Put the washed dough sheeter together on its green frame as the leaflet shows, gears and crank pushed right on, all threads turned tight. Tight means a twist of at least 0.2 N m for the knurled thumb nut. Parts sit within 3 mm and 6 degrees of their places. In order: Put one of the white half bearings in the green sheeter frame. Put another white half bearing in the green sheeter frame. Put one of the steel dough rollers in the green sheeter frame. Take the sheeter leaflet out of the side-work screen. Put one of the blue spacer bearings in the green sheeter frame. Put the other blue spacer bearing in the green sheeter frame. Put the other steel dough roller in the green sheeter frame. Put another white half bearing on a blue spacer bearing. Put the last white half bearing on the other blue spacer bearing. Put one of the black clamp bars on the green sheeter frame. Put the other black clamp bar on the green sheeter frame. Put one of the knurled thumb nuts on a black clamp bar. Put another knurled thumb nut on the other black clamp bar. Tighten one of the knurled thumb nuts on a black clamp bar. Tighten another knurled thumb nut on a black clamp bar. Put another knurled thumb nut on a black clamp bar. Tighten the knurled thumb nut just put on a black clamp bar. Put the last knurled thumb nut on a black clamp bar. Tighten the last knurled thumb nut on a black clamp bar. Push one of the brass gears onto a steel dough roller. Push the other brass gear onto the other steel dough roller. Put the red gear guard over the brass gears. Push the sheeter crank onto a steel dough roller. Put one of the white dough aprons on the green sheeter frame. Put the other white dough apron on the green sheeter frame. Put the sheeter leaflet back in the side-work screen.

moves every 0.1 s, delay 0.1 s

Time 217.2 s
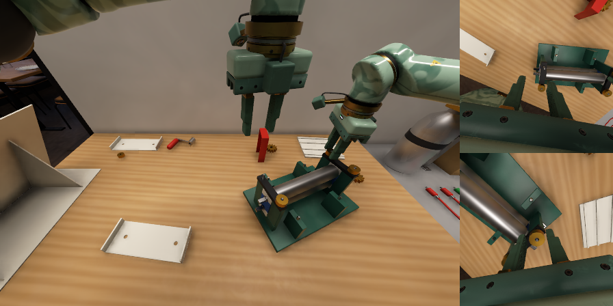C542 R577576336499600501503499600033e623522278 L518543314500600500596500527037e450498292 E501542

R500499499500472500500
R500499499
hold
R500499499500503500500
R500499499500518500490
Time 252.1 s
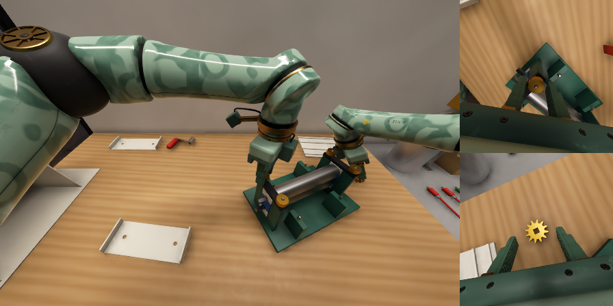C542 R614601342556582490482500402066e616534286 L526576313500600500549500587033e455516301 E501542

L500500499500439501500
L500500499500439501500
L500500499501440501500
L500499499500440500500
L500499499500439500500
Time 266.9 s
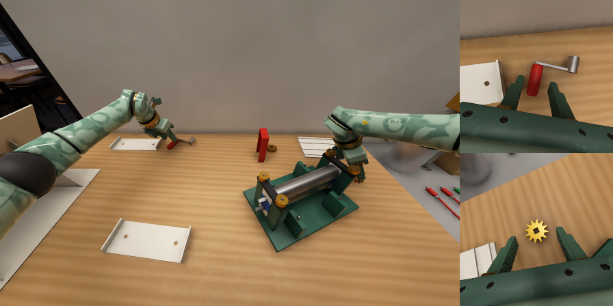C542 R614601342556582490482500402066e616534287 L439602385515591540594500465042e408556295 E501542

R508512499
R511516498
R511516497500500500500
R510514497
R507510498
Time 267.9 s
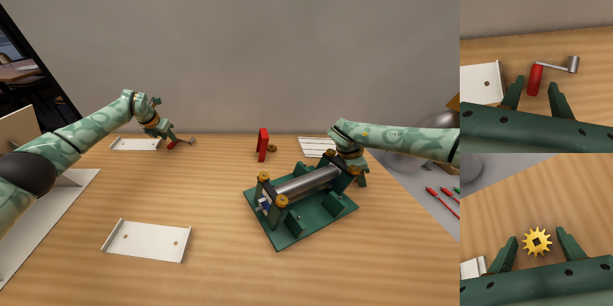C542 R620610341556582489481500402066e618540286 L439602385515591540594500465042e408556295 E501542

hold
hold
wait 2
R498489499499500502500
R496479498497499506500
R492480497494497514500
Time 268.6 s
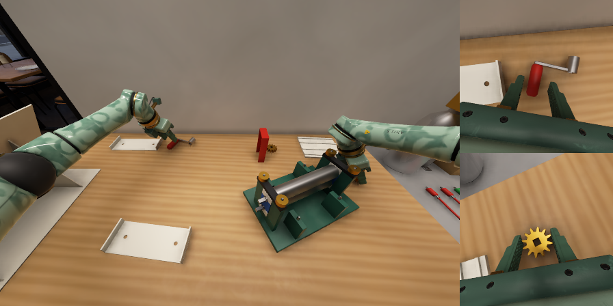C542 R620608341554583488481498402048e618539285 L439602385515591539594500465042e408556294 E501542

R487486495490496522500
R484489494489494529500
R481489493489492534500
R480488493491492536500
R480486493492492537500
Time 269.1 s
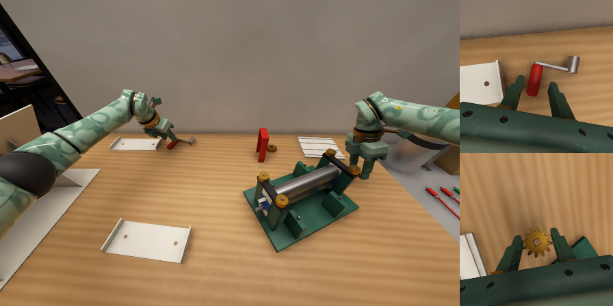C542 R612601338512596475499475403048e621536282 L439602385515591540594500465042e408556295 E501542

R479485493495492537500
R479485494497492537500
R480484494499493538500
R480483495501494538500
R481483495503495536500
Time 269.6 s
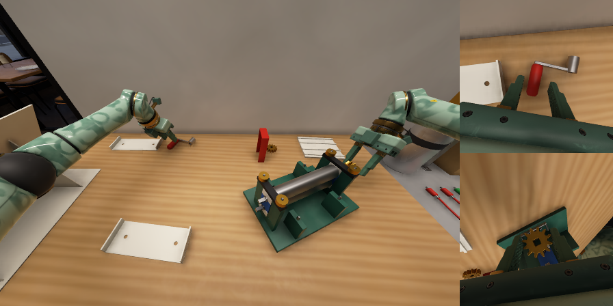C542 R601592335454582466531479407048e622539282 L439602385515591540594500465042e408556295 E501542

R483484495504496532500
R485492495504498523500
R487500495502499513500
R492502496501500506500
hold
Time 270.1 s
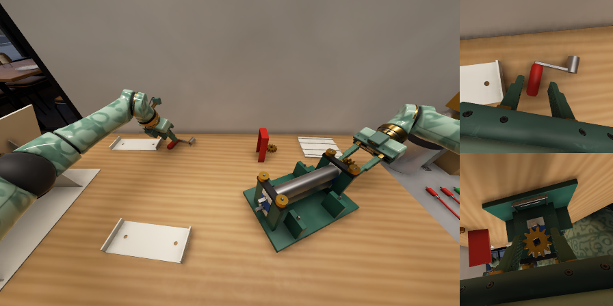C542 R593588333425557467541500409048e623545281 L439602385515591540594500465042e408556295 E501542

hold
hold
R499503499497500499500
R498508498494500497500
R497515498490500494500
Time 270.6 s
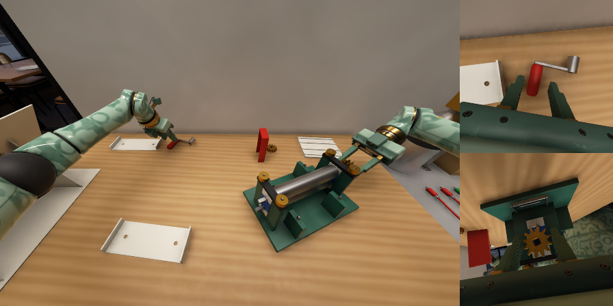C542 R593589333425557467540499408048e623546281 L439602385515591540594500465042e408556295 E501542

R497519498488500492500
R496516498490500493500
R497510498493500496500
R498504498496500498500
R497501497
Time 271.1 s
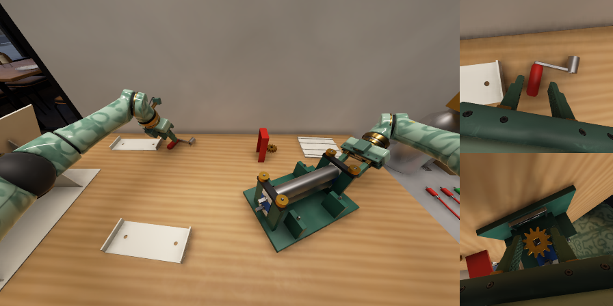C542 R591597332431557456539478410048e616549287 L439602385515591540594500465042e408556295 E501542

R496499497
R496499498501500501500
R496499499505501502500
R496500499509501505500
R496499499514500506500
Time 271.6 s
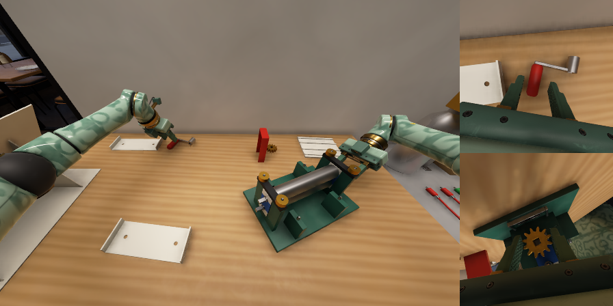C542 R589598331430558459539482409048e619549285 L439602385515591539594500465042e408556295 E501542

R496499499515500506500
R495499498510501504500
R494498497504501502500
R493498497501500501500
R494499497
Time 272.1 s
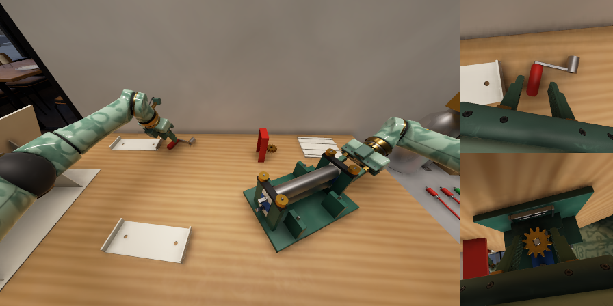C542 R587597331426559469539501408048e626550277 L439602385515591539594500465042e408556295 E501542

R496499498
R498499498
hold
hold
hold
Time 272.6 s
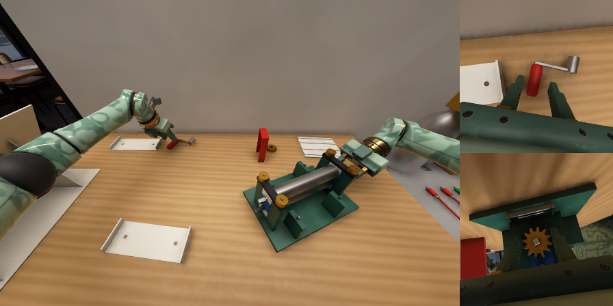C542 R586597330425559469539501408048e627550276 L439602385515591540594500465042e408556295 E501542

R499499499500500500510
hold
hold
hold
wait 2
R504496501
